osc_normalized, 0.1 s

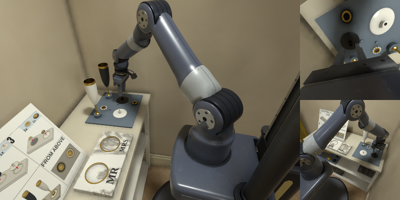R 532 -322 69, 9 0 -100, 0 100 0, 36. Base. Camera 142 444 638, 22 -77 -60, -96 -27 -2

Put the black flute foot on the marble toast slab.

[0.001, 0.005, -0.053, 0.000, 0.000, 0.000, 0.35, 0.000, 0.000, 0.000]
